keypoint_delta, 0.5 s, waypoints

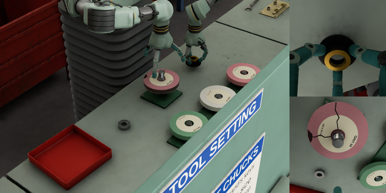R 38 1057 1595, 0 100 0, 67 0 -74, 142, tips 0 -92 140, 81 46 140, -80 46 140. L 191 1177 1806, -1 100 0, -63 0 -78, 43, tips 0 29 146, 25 -15 146, -26 -15 146. Base. Camera 1226, -2 61 79, 100 3 0

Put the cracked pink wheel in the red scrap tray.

R501576500500500501501502502t500502501i497498502m502499502 L500525501511500512493500490t500470485i464522475m537522475 B501500500
